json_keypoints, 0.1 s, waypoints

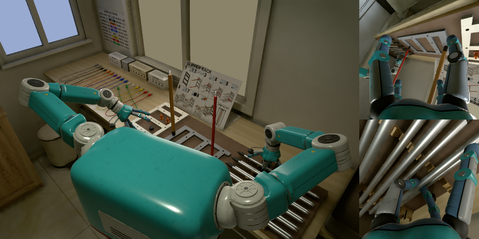R 502 -269 58, -1 0 -100, 96 -28 -1, 6, tips 0 -10 122, 94 0 110, 0 10 122, -94 0 111. L 378 321 191, 23 -72 -66, 9 69 -72, 126, tips 0 73 123, 73 0 123, 0 -73 123, -73 0 123. Base. Camera -363 -321 946, 69 40 -61, 48 -88 -3
{"right": {"points": [502.8, -268.5, 178.4, 489.2, -265.0, 58.5, 514.3, -272.4, 58.3], "thumb": [0.0, -10.0, 122.4], "index": [94.2, 0.0, 110.4], "middle": [0.0, 9.6, 122.3], "ring": [-93.9, 0.0, 110.7]}, "left": {"points": [350.3, 407.1, 270.3, 384.2, 371.3, 138.8, 371.2, 270.7, 243.9], "thumb": [0.0, 72.7, 123.4], "index": [73.0, 0.0, 123.0], "middle": [0.0, -72.8, 123.3], "ring": [-73.0, 0.0, 123.1]}, "base": [0.0, 0.0, 0.000]}

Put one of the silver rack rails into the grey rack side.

{"right": {"points": [502.5, -268.4, 195.0, 491.8, -266.1, 75.1, 511.0, -271.6, 74.9], "thumb": [0.0, 15.8, 103.0], "index": [89.0, 0.0, 114.6], "middle": [0.0, -24.7, 91.1], "ring": [-86.9, 0.0, 115.7]}, "left": {"points": [350.6, 407.3, 271.2, 384.6, 371.5, 139.7, 371.3, 270.9, 244.7], "thumb": [0.0, 72.6, 123.5], "index": [72.4, 0.0, 122.8], "middle": [0.0, -73.2, 123.1], "ring": [-72.3, 0.0, 122.8]}, "base": [0.0, 0.0, 0.001]}
